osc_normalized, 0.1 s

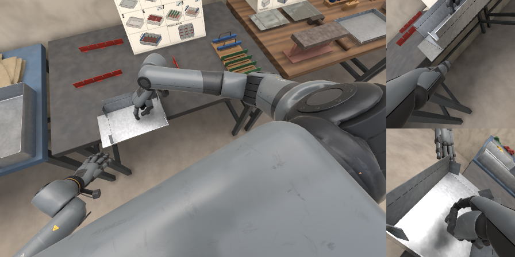R 527 -59 821, -3 -16 -99, 12 98 -17, 0, tips 36 77 94, 30 110 120, 6 40 65, -13 37 60. L 363 232 774, -13 5 -99, -92 36 14, 27, tips 59 -103 74, 33 -140 100, 6 -152 102, -22 -143 98. Base. Camera 97 -30 1458, 37 -21 -91, -50 -87 0

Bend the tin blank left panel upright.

[0.001, -0.002, 0.001, 0.000, 0.000, 0.000, 1.00, 0.000, 0.000, 0.000, 0.000, 0.000, 0.000, 0.000, 0.000, 0.000, 0.000, 0.000, 0.000, 0.051, -0.035, -0.019, 0.000, 0.000, 0.000, 0.43, 0.000, 0.000, 0.000, 0.000, 0.000, 0.000, 0.000, 0.000, 0.000, 0.000, 0.000, 0.000, 0.000, 0.000, 0.000]
